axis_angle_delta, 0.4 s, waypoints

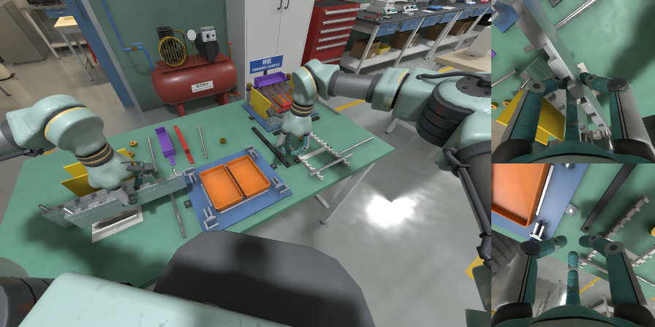R 570 -40 906, -4 5 -100, 64 -76 -6, 22, tips 0 -19 147, 17 10 147, -16 9 146. L 300 375 915, 0 1 -100, -77 -64 -1, 9, tips 0 19 146, 6 -7 142, -6 -7 142. Base. Camera 103 18 1343, 65 13 -75, 19 -98 0

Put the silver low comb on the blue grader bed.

right position: 2.9 -6.9 -0.6; rotation: -0.99 0.04 0.09 0.2; gripper: 2.3; index: 0.0 0.0 -0.1; middle: 0.0 0.0 0.0
left position: 4.6 -12.1 1.8; rotation: -0.97 0.11 0.20 0.2; gripper: 0.0; thumb: 0.0 -2.4 -1.3; index: -0.8 1.6 -0.9; middle: 0.8 1.6 -0.9
base: 0.0 0.0 0.0
